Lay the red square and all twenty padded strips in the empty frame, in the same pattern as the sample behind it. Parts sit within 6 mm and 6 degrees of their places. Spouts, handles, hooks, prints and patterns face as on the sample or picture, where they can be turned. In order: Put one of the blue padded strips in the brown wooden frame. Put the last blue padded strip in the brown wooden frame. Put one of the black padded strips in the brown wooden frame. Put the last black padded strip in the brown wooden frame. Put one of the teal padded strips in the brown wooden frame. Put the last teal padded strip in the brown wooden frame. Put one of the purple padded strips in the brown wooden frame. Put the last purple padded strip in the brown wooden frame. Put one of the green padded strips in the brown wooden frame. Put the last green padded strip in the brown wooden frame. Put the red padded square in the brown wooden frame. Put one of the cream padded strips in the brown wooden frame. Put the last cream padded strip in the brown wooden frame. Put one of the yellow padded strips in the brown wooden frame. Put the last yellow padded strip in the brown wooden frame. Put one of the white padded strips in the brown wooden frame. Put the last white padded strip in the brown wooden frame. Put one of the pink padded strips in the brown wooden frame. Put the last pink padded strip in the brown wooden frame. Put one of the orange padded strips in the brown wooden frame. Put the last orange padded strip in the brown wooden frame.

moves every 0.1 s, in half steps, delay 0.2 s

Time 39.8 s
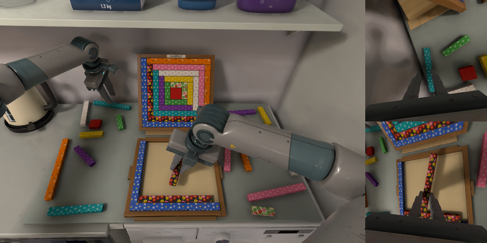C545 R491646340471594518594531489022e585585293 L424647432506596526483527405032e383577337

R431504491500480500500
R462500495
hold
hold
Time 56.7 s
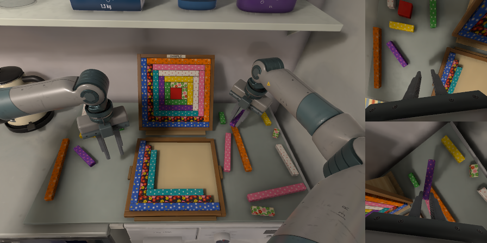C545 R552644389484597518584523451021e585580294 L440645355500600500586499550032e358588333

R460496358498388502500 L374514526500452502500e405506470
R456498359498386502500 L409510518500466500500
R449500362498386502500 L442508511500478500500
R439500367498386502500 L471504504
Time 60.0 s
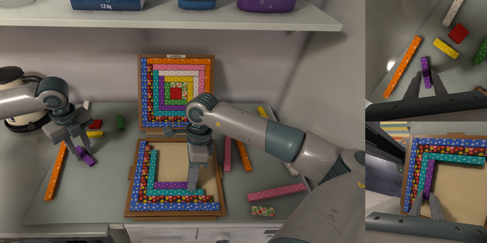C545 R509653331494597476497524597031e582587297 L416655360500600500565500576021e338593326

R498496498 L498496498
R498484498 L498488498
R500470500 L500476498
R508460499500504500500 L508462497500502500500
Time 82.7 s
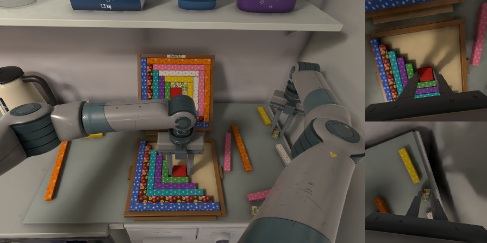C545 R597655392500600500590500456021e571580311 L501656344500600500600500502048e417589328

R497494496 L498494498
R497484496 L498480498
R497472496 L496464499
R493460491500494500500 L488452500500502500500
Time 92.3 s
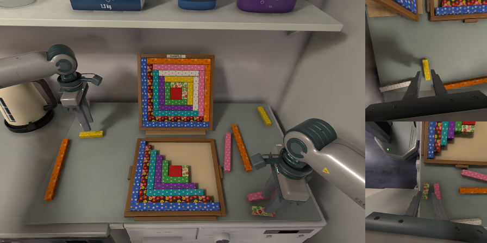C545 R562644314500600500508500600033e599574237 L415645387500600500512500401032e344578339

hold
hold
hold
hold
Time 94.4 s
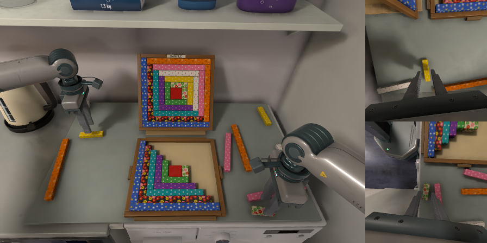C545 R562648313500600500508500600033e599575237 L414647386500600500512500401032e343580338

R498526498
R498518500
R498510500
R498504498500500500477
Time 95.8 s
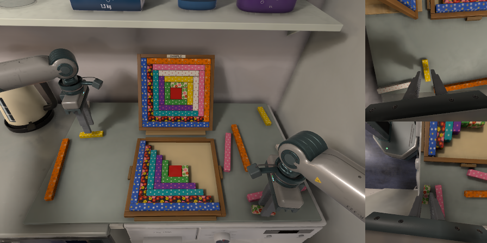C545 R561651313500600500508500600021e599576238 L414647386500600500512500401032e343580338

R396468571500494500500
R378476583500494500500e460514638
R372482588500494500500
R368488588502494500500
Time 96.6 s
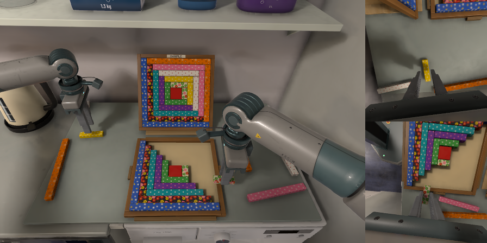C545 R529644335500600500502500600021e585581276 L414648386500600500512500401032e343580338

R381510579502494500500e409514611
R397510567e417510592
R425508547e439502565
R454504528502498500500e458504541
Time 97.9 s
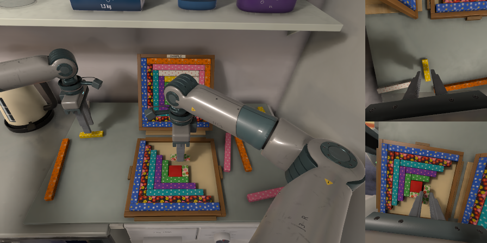C545 R501647354500600500498500600021e565583299 L414647386500600500512500401032e343580338

hold
hold
R500498498
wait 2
R498512498 L500512498
R498524498 L500524498
R497532496 L501534496
R495528495 L501534496
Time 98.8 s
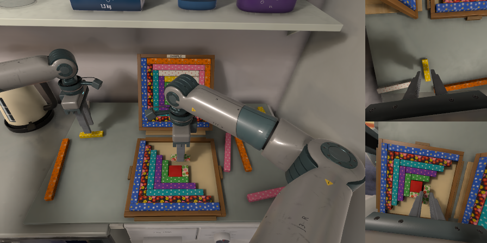C545 R501648354500600500498500600021e565584299 L414649386500600500512500401032e343581338

R491518491 L501528496
R489510489 L500520498
R491504489 L500512498
R495502493500500500510 L500506498500500500477
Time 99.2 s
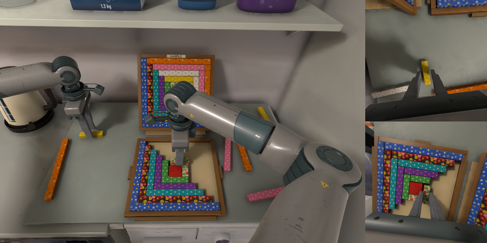C545 R500652353500600500498500600021e565586299 L414654386500600500512500401032e344584338

R497500496500500500509
hold
hold
R500496498 L498496498
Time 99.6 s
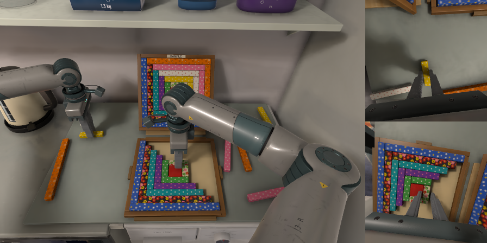C545 R499653353500600500498500600030e565587299 L414655386500600500512500401020e344584338

R500488498 L498488498
R502478498 L501476496
R510470499500504500500 L505462491500496500500
R526468499502510498504 L517456480500490500500
R566470503504524499500 L542456455500476500500
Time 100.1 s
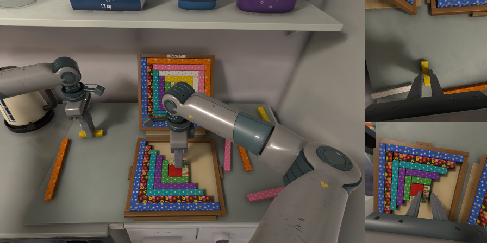C545 R499650353500600500498500600030e565585299 L415652386500600500512500401020e344583338

R606474508508540497500 L572462431500462500500
R647478515513554496500 L600468410500448500500e558494516
R669482522515564496500 L623474403500438500500e580496518
R682486530517568496500 L637482405500434500500
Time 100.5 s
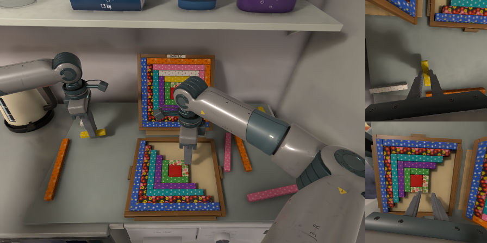C545 R513646354502600504516496599034e573583292 L424646377500600500529500404020e347581339

R683490536516570498500 L645488410498432500500
R682492546518570498500 L650492419498432498500
R679494553520570499500e527492459 L653494427498432498500
R675496565520570501500 L656496435500432498500
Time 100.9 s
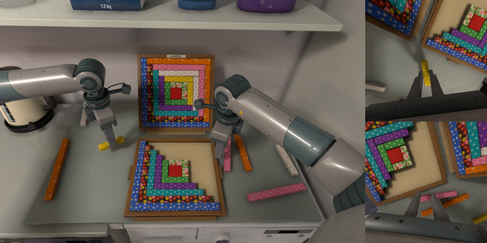C545 R542645361505599511551488585034e582582280 L447644363499600500562500421020e364582342

R669498578522570501500 L659500440500432500500
R659502595522568503500 L662502446502432500500e662506479
R647504610524568503500 L662504450500432500500e663504469
R624506619524564505500 L652506459502436498500e656502462
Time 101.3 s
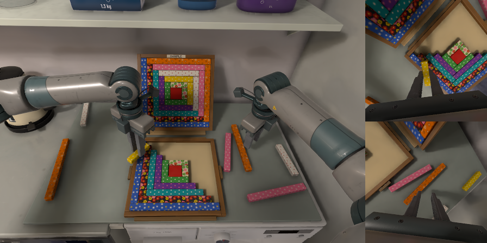C545 R570645373510598518580481557034e584581278 L473644354499600500586500449020e389583342

R601506624522560505500 L642508464502440498500e645502454
R575506621520552505500 L627508470502446498500e631500450
R552504614518544502500 L610506476502454498500
R535504601518538502500 L593506480502460498500
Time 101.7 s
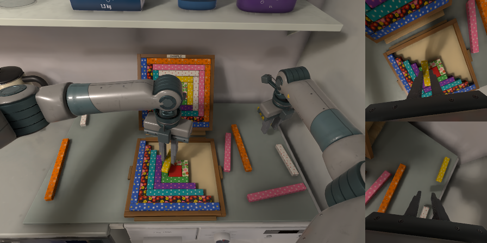C545 R587646390512596524594481529034e578582286 L494645349499600500598501478020e407583338

R518502579514528502500 L571504485502470498500
R507502553510520499500 L546502490500480498500
R498498528 L525500495
L508498497500496498500
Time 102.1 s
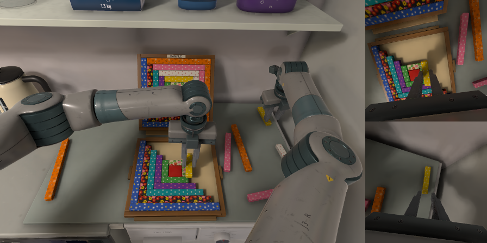C545 R594647407515594529598482506034e560581304 L510647346499600500600501500020e427583329

hold
hold
hold
hold
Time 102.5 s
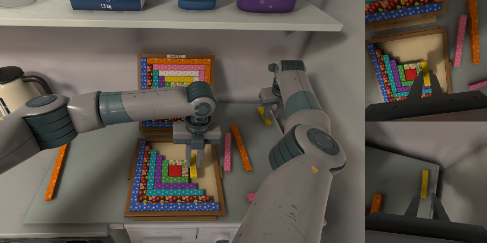C545 R593647408517594530598481504034e558580306 L512647346500600500600500502020e428583329

hold
hold
R497496496
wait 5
R493494493
hold
R493494491
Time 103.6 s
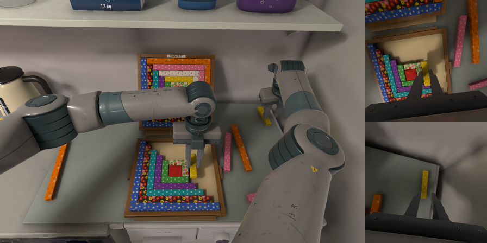C545 R593647409517594530598481504034e558580306 L512647346500600500600500502020e428583329

hold
hold
hold
R497500496 L498500498
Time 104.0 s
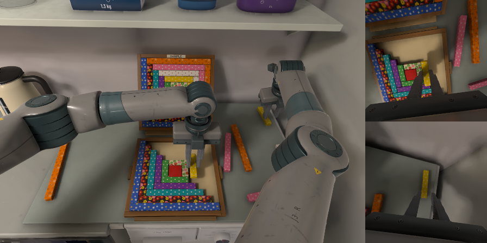C545 R593647408517594530598481504034e559581305 L512647346500600500600500502020e428583329

R497510496 L499512496
R495524495 L501524494
R494532497 L499530492
R494534497 L495526493
R495528495 L491518491
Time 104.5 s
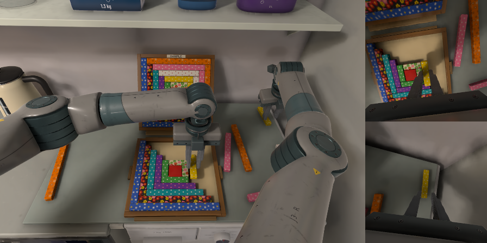C545 R593650408517594530598481504034e558582305 L512649346500600500600500502020e428585328

R497520496 L487510490
R497510494 L489504489
R497502496500500500477 L493500493500500500510
L495500495500500500508
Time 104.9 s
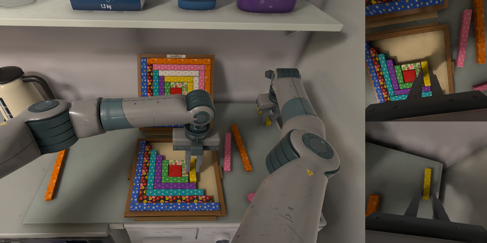C545 R593655408517594530598481504034e557584306 L511652345500600500600500502020e427587329

L496498498
hold
L496496498
R497484494 L496488498
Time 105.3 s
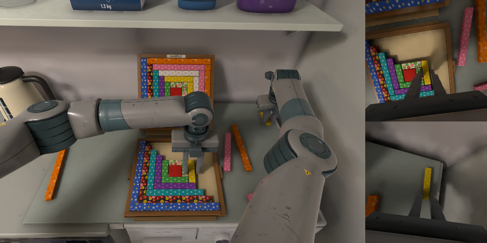C545 R593655408517594530598481504022e557584306 L511653344500600500600500502028e426587329

R497472492500498500500 L496478498
R494456483502494500500 L488470498
R491450473502490500500 L474468499500500500504
R482456449502480500500 L452472498500498500500e456490525
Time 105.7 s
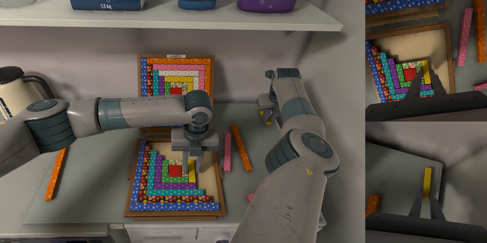C545 R593652408516594530598481505022e559583305 L510650344500600500600500502028e426586329

R475464430500470502500 L432480499e433492534
R465472415500464502500 L413484501500496500500e420500538
R446476400498454502500 L393488502e400504541
R424480387498444502500 L372488504500496500500e382512541
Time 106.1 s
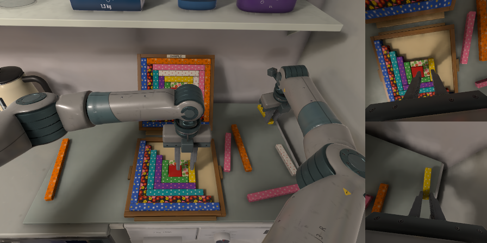C545 R590646399513594533596481518022e573583292 L501647344500600501600500503032e416584334

R397484380498434502500 L352488509500496500500e364514539
R370486380500426502500 L337490513498494500500e346510535
R347492389498422502500 L328490522498494502500
R331496404498420502500 L325494528498494502500
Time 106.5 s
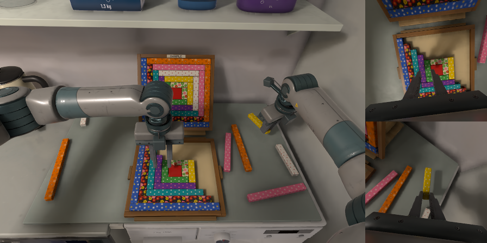C545 R577644382502594535585480548022e586583273 L480645345501600501600499505032e395586340

R321502418498420502500 L326494536498494502500
R315504434498420502500 L327496544498494502500
R311506445498420502500 L332496555500492502500
R308508455498420502500e473514549 L335498563
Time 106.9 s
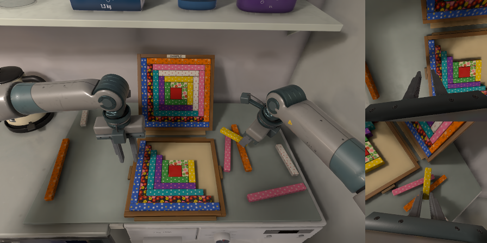C545 R554644369489594533562480576022e590584266 L456644350501600501600499508032e374586342

R319510464498424502500 L341498576500494500500
R336512473500432502500 L349500589500494500500
R369510481500446502500 L359502605500494500500e404484476
R411508486500464502500 L372502617500492502500
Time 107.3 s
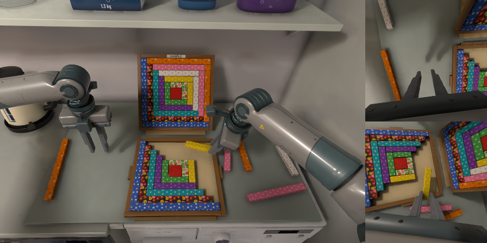C545 R525645361477594525524481595022e587586271 L430644360500600500599500512032e350586339

R451502492500480502500 L386502630
R478500495 L403504643500494502500
L422506653502494500500
R496498499500498500500 L439508661502494500500
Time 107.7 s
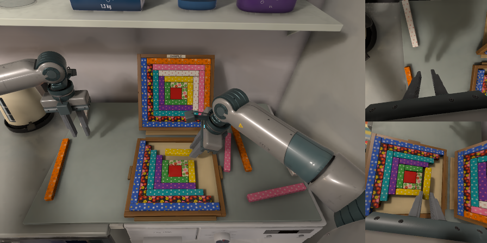C545 R511647359471594519505481598022e582588278 L408645382500600499599500516032e336583335

L456508656502494500500
L471508644504494501500
L485506613
L494502576
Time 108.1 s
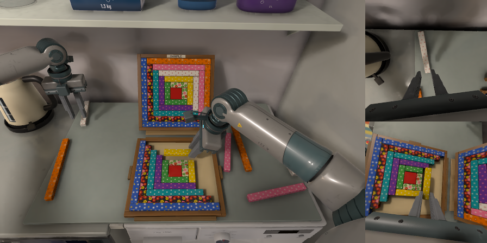C545 R510647359471594519504481598022e582588279 L399647406501600498598500519032e347582339

L499500542504498502500
hold
hold
R498498498
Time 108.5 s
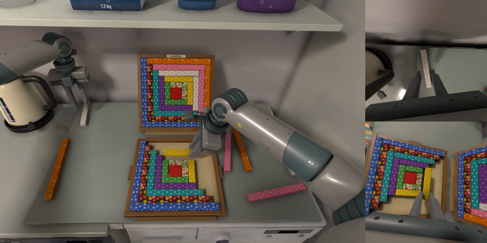C545 R510647359471594519504481598022e582588279 L398647417500600499598500521032e356580341

hold
hold
hold
hold
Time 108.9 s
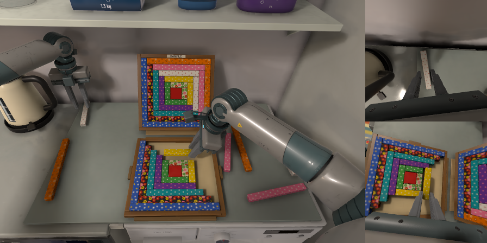C545 R510647359471594519504481598022e582588279 L398647417500600500598500521032e357580341

hold
hold
R500498500
R500500502
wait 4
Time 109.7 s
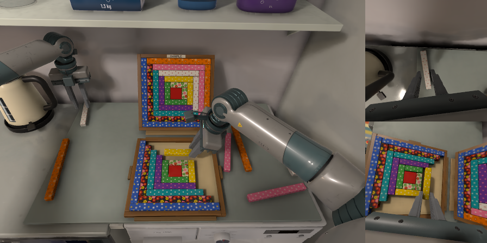C545 R511647360471594519504481598022e581588279 L398647417500600500598500521032e357580341

R498512500
R496522499
R496524499
R494514497
R491506493
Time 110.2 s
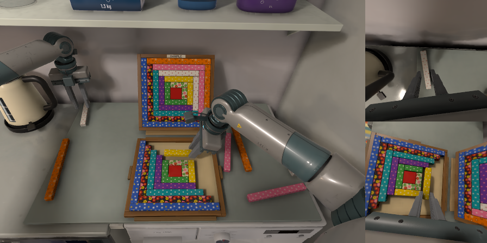C545 R510649360471594519504482598022e581590279 L398647417500600500598500521032e357580341

R489502489
R491500489
R495500493500500500510
R497500496500500500508
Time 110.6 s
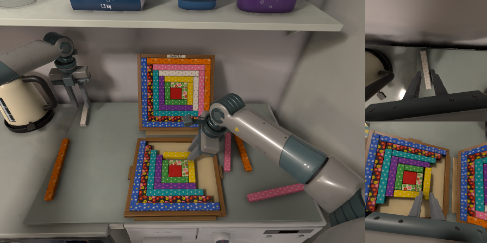C545 R509651359471594519504481598022e581590279 L398647417500600500598500521032e357580341

R498498498
R498488498
R500478498
R508468499500506502500
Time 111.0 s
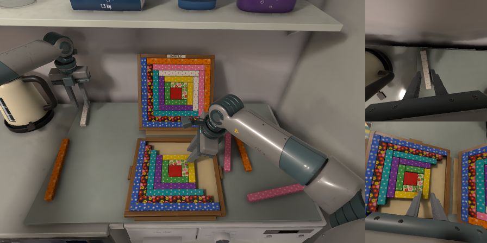C545 R509651359471594519504481598030e581590279 L398647417500600500598500521032e357580341

R524466499498514502504
R564468500494532503500
R607472502487550504500
R647478501483568504500
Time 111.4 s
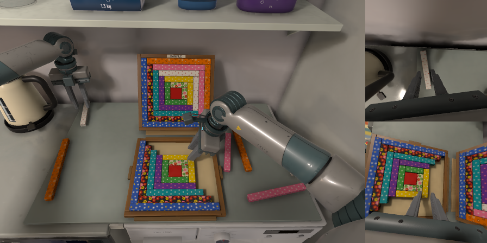C545 R511647359471594519508482598034e583588277 L398647417500600500598500521032e357580341

R669484500479578503500e530472453
R682490499478584501500
R686496498476588499500
R688500498474588495500
